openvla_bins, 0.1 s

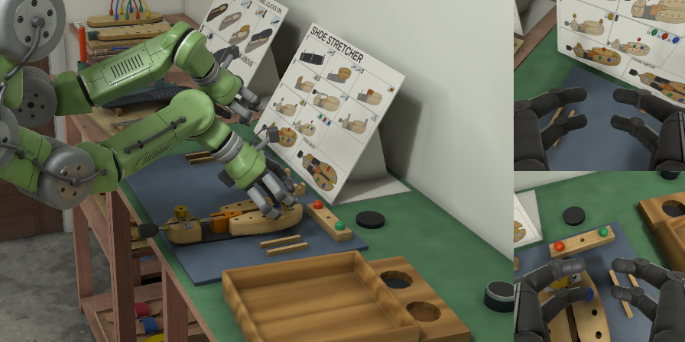R 59 61 1603, 69 63 35, 6 43 -90, 27, tips 19 -22 131, 18 21 131, -18 21 131, -18 -21 130. L -33 -124 1850, 43 47 77, 75 29 -60, 28, tips 18 22 130, 18 -21 130, -18 -22 131, -18 22 131. Base. Camera 816, 2 -90 -43

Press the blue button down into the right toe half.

128 131 130 128 128 128 55 128 128 128 128 128 128 128 128 128 128 128 128 128 128 128 128 128 128 56 128 128 128 128 128 128 128 128 128 128 128 128 128 128 128
